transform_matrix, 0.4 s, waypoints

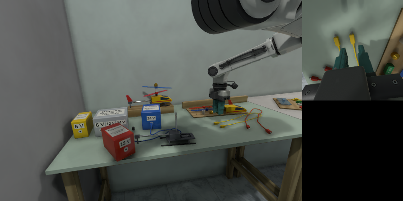R 538 -439 78, 0 0 -100, 94 -33 0, 25. Base. Camera 210 300 369, 74 -61 -28, -65 -76 -6
matrix: 0.330 0.944 0.000 0.538 0.944 -0.330 -0.002 -0.439 -0.002 0.001 -1.000 0.078; gripper: 0.025
base: 0.000 0.000 0.000

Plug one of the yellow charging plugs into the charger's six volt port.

matrix: 0.338 0.941 -0.001 0.539 0.941 -0.338 0.000 -0.439 0.000 -0.001 -1.000 0.015
